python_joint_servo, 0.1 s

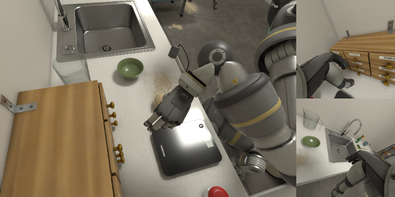R joints 142 12 -85 111 -91 96 -81, 481 82 292, 0 0 -100, 100 0 0, 81, tips 13 -10 103, 18 89 104, 3 90 105, -11 90 102, -24 88 86. L joints -50 72 93 125 48 -105 102, 417 578 219, 37 13 -92, 8 -99 -11, 37, tips 12 -14 105, 20 -64 105, 5 -64 105, -8 -34 56, -18 -33 50. Torso joints 202. Camera 350 774 606, 23 -51 -83, -87 -50 7
right.servo_j([2.480, 0.216, -1.475, 1.941, -1.586, 1.667, -1.421])
right.gripper.move(0.081)
right.move_thumb(0.013, -0.010, 0.103)
right.move_index(0.018, 0.089, 0.104)
right.move_middle(0.003, 0.090, 0.105)
right.move_ring(-0.011, 0.090, 0.102)
right.move_little(-0.024, 0.088, 0.086)
left.servo_j([-0.867, 1.261, 1.618, 2.181, 0.846, -1.833, 1.781])
left.gripper.move(0.037)
left.move_thumb(0.012, -0.014, 0.105)
left.move_index(0.020, -0.064, 0.105)
left.move_middle(0.005, -0.064, 0.105)
left.move_ring(-0.008, -0.034, 0.056)
left.move_little(-0.018, -0.033, 0.050)
torso.move(0.202)

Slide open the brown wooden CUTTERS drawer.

right.servo_j([2.483, 0.216, -1.474, 1.941, -1.585, 1.668, -1.421])
left.servo_j([-0.892, 1.272, 1.587, 2.165, 0.776, -1.843, 1.953])
left.gripper.move(0.036)
left.move_index(0.020, -0.064, 0.106)
left.move_little(-0.018, -0.033, 0.051)
